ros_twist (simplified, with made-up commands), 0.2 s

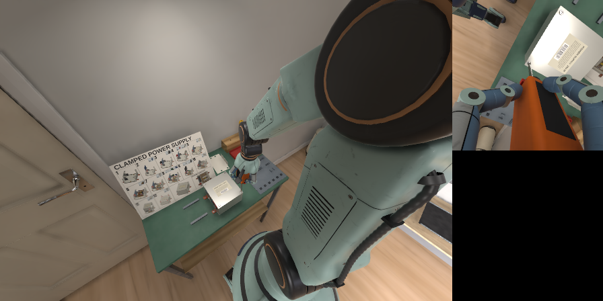R 279 -96 229, 3 0 -100, 100 1 3, 33, tips 0 -15 144, 26 14 145, -25 14 145. Base. Camera 35 165 769, 56 -39 -73, -57 -82 0

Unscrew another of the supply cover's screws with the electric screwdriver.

twist: {linear: {x: 0.085, y: 0.002, z: 0.064}, angular: {x: 0.00, y: 0.00, z: 0.00}}
gripper: {position: 0.018}
thumb: {thumb_x: 0.000, thumb_y: 0.000, thumb_z: 0.000}
index: {index_x: 0.000, index_y: 0.000, index_z: 0.000}
middle: {middle_x: 0.000, middle_y: 0.000, middle_z: 0.000}
cmd_vel: {linear: {x: 0.000, y: 0.000}, angular: {z: 0.00}}
